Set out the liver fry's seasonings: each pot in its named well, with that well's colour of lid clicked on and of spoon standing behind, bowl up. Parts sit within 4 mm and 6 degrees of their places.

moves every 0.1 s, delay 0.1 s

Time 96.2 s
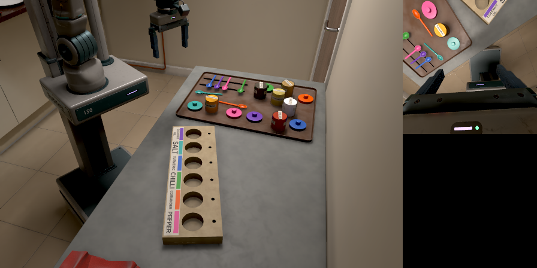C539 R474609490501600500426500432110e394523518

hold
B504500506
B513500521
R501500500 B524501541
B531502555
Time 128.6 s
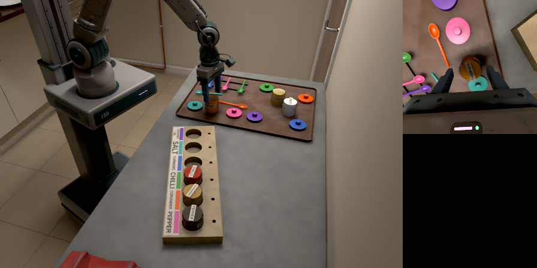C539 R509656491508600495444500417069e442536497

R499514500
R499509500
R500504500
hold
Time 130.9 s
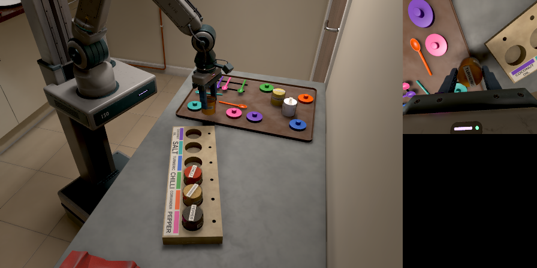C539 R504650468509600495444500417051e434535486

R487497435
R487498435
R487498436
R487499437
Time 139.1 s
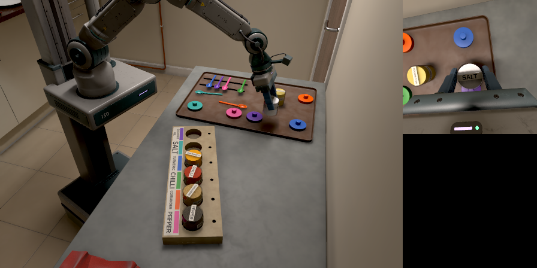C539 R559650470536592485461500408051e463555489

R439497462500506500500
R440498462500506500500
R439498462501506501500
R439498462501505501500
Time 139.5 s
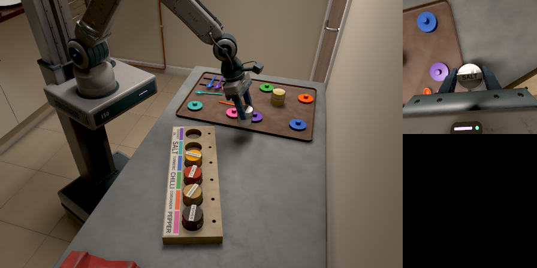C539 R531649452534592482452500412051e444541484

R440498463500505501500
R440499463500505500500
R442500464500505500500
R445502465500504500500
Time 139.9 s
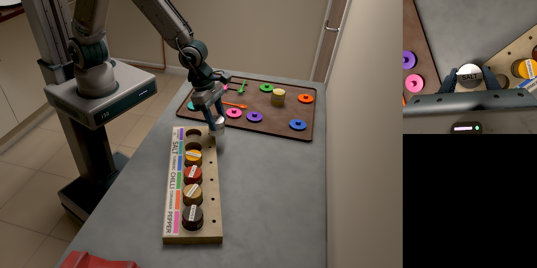C539 R506649437533592479446500416051e429535480

R458505474
R473506484
R488505493
hold
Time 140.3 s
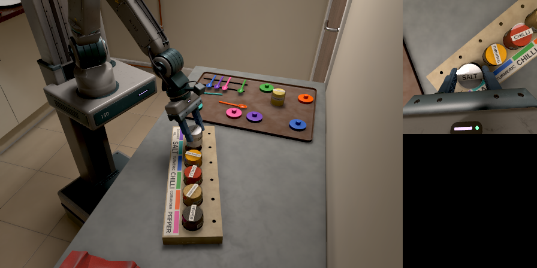C539 R493651429533592479445500417051e422535476

hold
hold
R499502500
R499504499
R500509499
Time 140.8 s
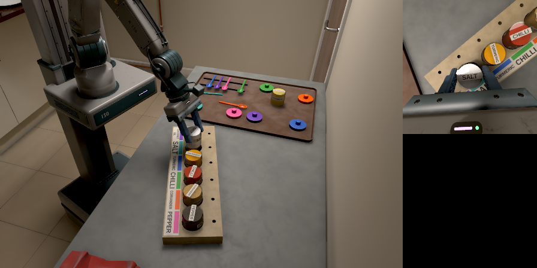C539 R493651429532592479445500417051e423535476

R500513500
R500515500
R500514500
R500511500
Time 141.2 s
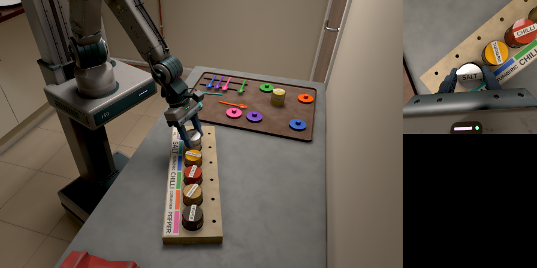C539 R493657429532592479445500417051e426537473

R500507500
hold
hold
hold
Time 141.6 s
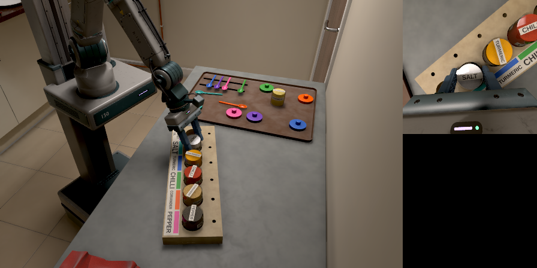C539 R493659429532592479445500417051e427538473

R500500500500500500510
R500500500500500500508
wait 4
R500495501
R500486501
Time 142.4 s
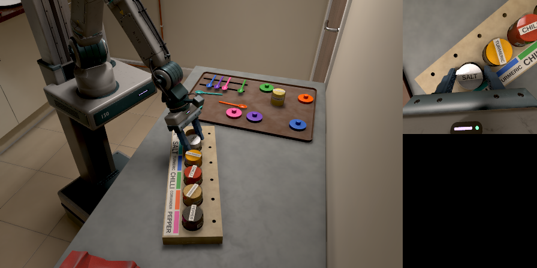C539 R493659429532592479445500417059e427538473

R501471502
R505455504500499501500
R513448511501498501510
R524453521501497502500
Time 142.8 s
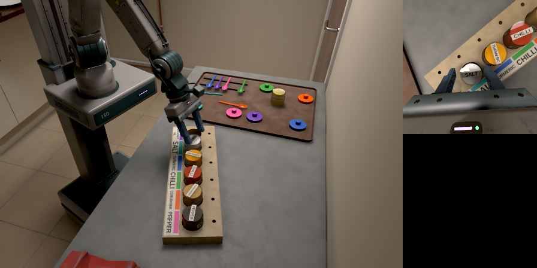C539 R495646430532592479445500416059e420532480

R535467531502496502500e504496514
R544482539502495503500e515502507
R548494543502495503500
R550504545501494503500
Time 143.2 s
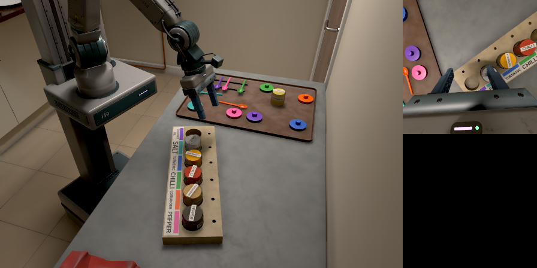C539 R509634443530594483450500413069e425532484

R550510545501493503500
R549513544502493503500
R549513544502493503500
R550513545502493503500
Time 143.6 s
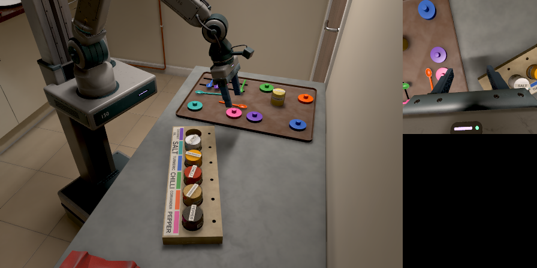C539 R530637462527596488458500409069e441539484

R550513545501493503500
R549513545501494503500
R549513545501494503500
R549513544501495503500
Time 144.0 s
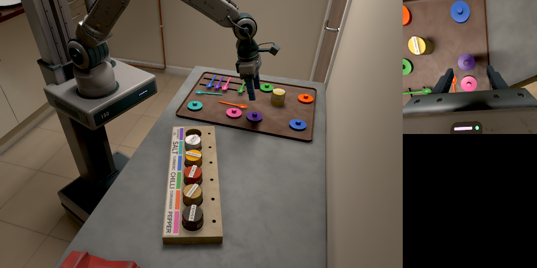C539 R548642478524597491466500406069e454548487

R548515543501495503500
R546516542501496502500
R539515535501497501500
R527513524500498500500
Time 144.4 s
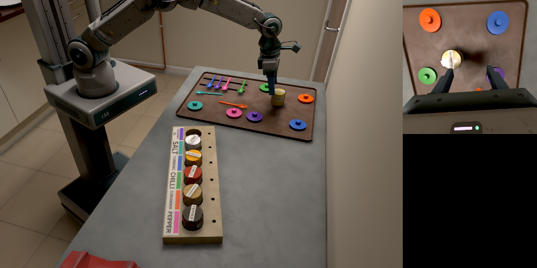C539 R567648495519598494472500404069e472564494

R514509512
R505504505
hold
hold
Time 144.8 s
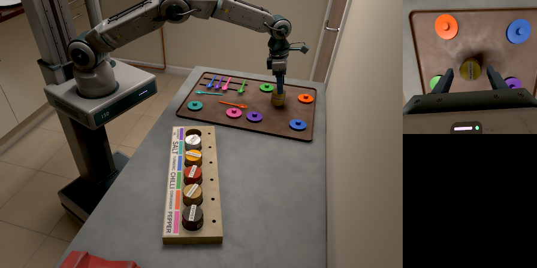C539 R575652502519598495474500403069e479573499

hold
hold
hold
R500499499
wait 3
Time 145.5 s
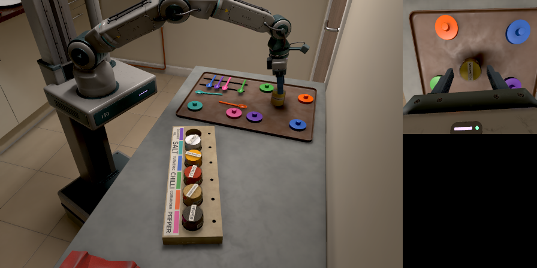C539 R575652502519598495474500403069e478573499

R499507500e501503495
R499513500
R499518499
R500517500
R500514501
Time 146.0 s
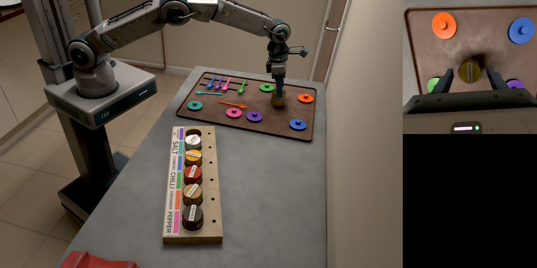C539 R575657502519598495474500403069e479575498

R500509500
R500504500
hold
hold
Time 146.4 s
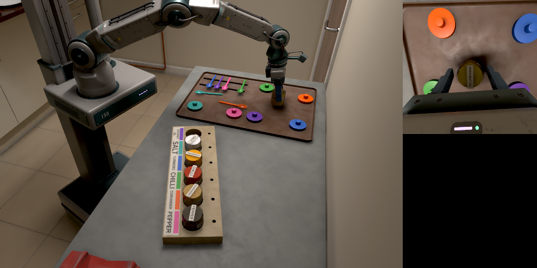C539 R575660502519598495474500403069e480576498

R500499500500500500460
R500499500500500500460
R500500500500500500460
R500500500500500500490
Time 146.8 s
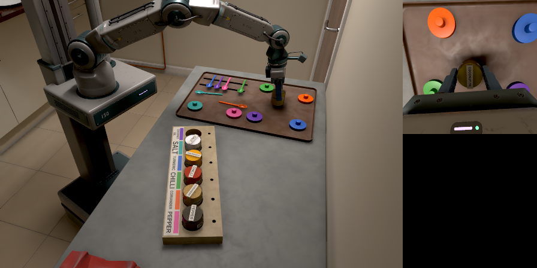C539 R575660502519598495474500403051e480576498

R499500499500500500490
R500500499500500500490
hold
R500500500
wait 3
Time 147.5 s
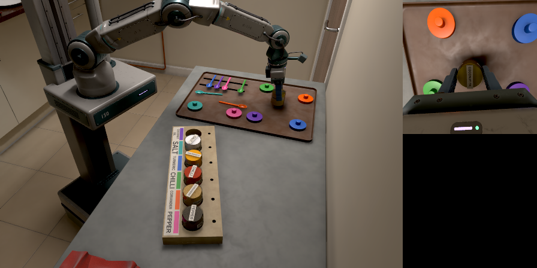C539 R575660502519598495474500403051e480576498

R498491499
R494482496
R479476485500502500500
R462477474500503500500
R450482465500505500500
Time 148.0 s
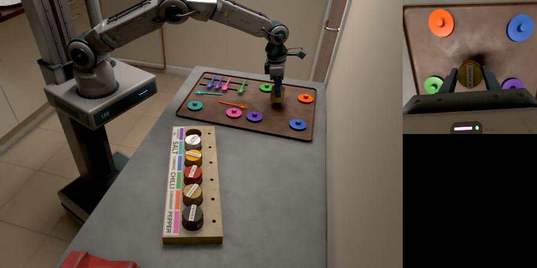C539 R569654498519598494472500404051e473566494

R445487463500506500500
R444494462500507501500
R444496462500508501500
R443497461501508501500
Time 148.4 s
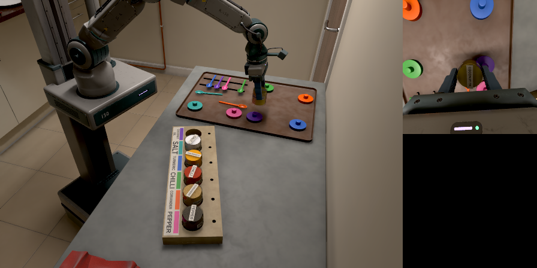C539 R547650483519598493464500407051e457549488

R443497462501508500500
R443498462500508500500
R444498462500508500500
R444498462500508501500e464483491
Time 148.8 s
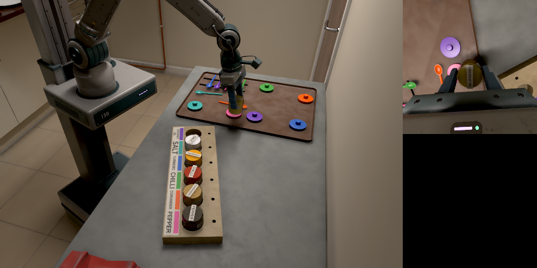C539 R524649468519598491454501411051e441539485

R444499461500507501500
R445501463500506501500
R450502466500505500500
R462504474
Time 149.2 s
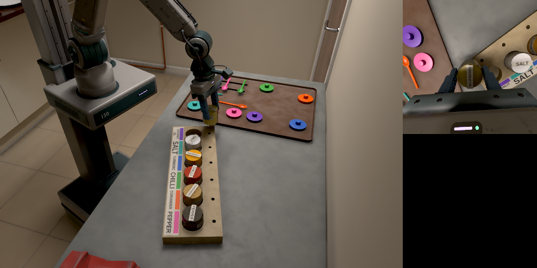C539 R502649453517598489446500416051e428534482

R475506484
R489504493
hold
R500500500
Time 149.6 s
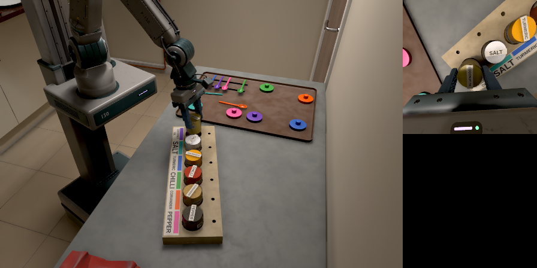C539 R493651447517598489445500417051e425533480

hold
hold
R500501500
R500503500
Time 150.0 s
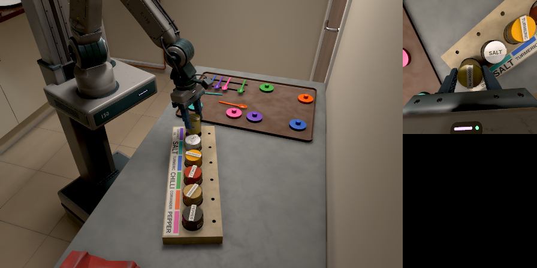C539 R493651447517598489445500417051e425533480

R500508500
R500513500
R500516500
R500516500
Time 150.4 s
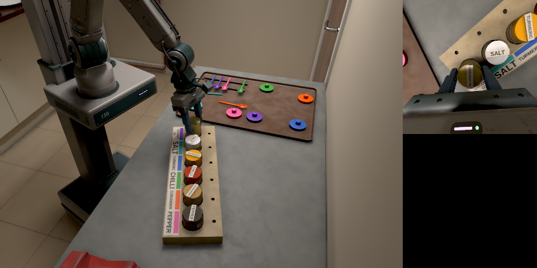C539 R493656447517598489445500417051e428535478

R500511500
R500506500
R499502500
hold
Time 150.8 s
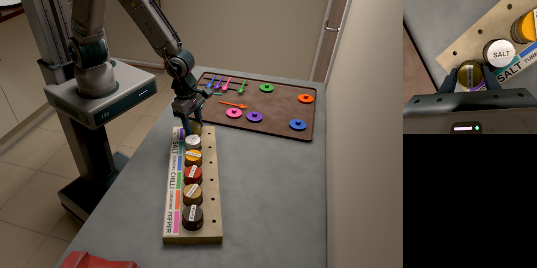C539 R493660447517598489445500417051e429537477

hold
hold
R500500500500501500510
R500500500500501500508
R500500500500500500500
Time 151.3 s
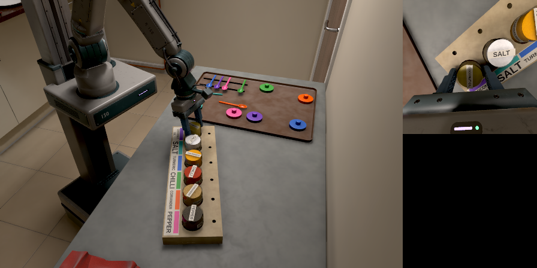C539 R493659447517598489444500417061e430537477

hold
R500495500
R500486500
R502475502
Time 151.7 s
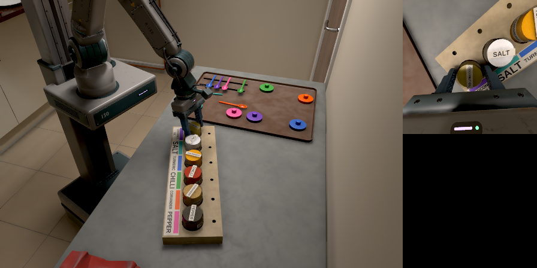C539 R493658447517598489444500417059e428536478

R505466505500499499500
R514467514499498499474
R524475524499497499500
R535488535499496498500
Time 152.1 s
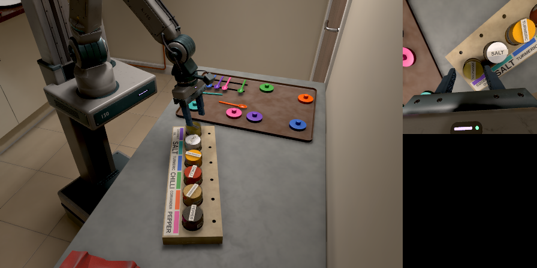C539 R496646450518598488446500416059e425532485

R542500542499494497500
R546509546498493497500
R547515547498492497500
R545520546498493496500
